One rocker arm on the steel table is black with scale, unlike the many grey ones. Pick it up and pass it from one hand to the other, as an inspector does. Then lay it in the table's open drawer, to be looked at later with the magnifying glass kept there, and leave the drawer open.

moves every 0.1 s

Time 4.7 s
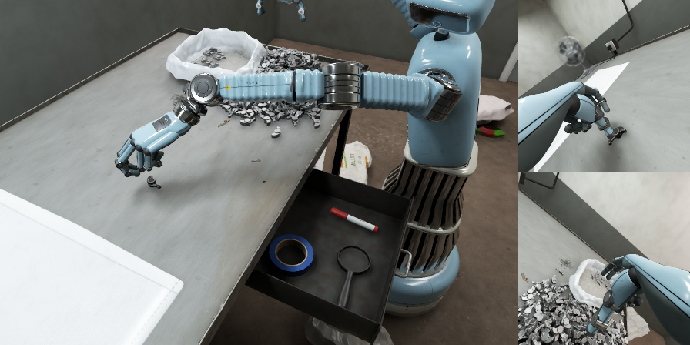C542 R516590523500600500411500545108t516523626i526655627m507655627r490563572l479561563e593567565 L430645414491599505586505550040t516439627i526383627m506382627r491437572l479439563e543598425

L501526501
L501524500
L501519501500501500500e499502502
L501511501
L501503501
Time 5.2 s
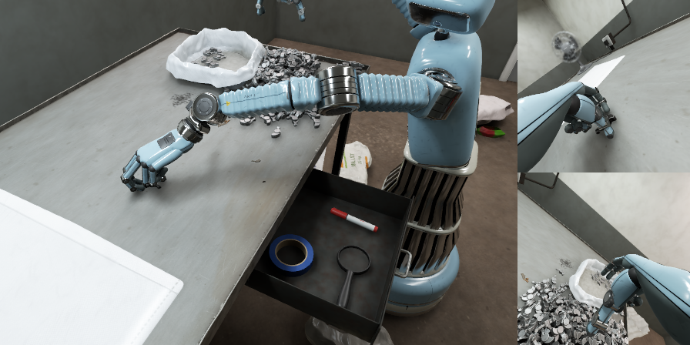C542 R516590523500600500411500545108t516523626i526655627m507655627r490563572l479561563e593567565 L431657415491599505587505549040t516439627i526383627m506382627r491437572l479439563e543600425

hold
hold
Lt500496499i500505500m500505500
hold
Lt500496499i500505500m500505500
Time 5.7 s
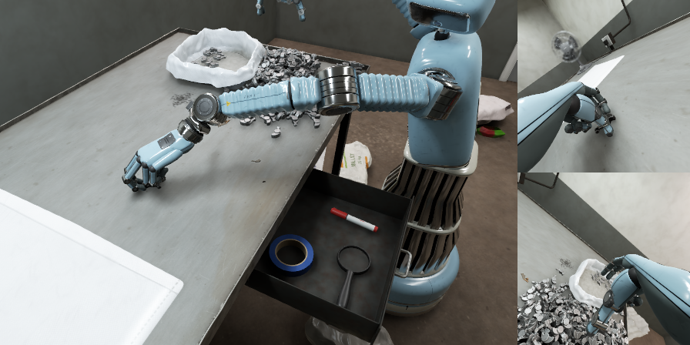C542 R516590523500600500411500545108t516523626i526655627m507655627r490563572l479561563e593567565 L431657415491599505587505549032t516435627i526387627m506387627r491437572l479439563e543600425

Lt500495501i500505500m500505500
Lt500495501i500505500m500505500
Lt500495500i500505500m500505500
Lt500495499i500505500m500505500
Li500505500m500505500
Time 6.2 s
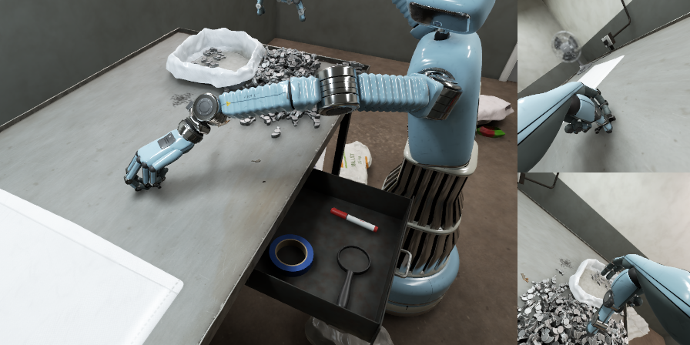C542 R516590523500600500411500545108t516523626i526655627m507655627r490563572l479561563e593567565 L431657415491599505587505549017t517428627i526394627m506394627r491437572l479439563e543600425

Li500505500m500505500
Lt500501501i500501500m500500499r500500499
Lt500498499i499502499m500501499r500500497l501500497
Lt500494498i499503499m500503499r500501496
Lt500493498m500504499r500501496l501500496
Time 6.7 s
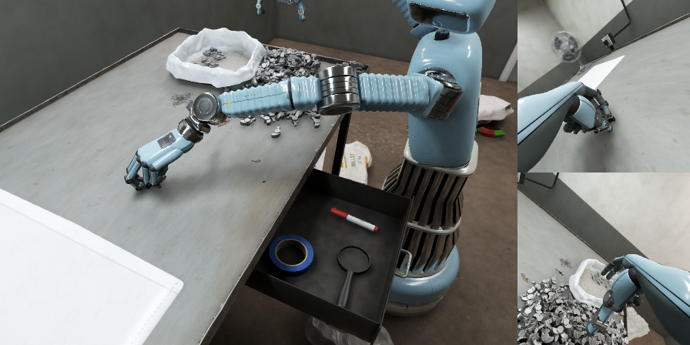C542 R516590523500600500411500545108t516523626i526655627m507655627r490563572l479561563e593567565 L431657415491599505587505549015t516427627i525397627m506396627r491438569l480439560e543600425

Lt500492499i499506499m500507499r500500496l501500497
Lt501491496r499500496l501500497
Lr499500496l500500497
Lr499500496l500500497
R500500499499500500500t500507500i500493500m500493500 L500499499r500500496l500500497
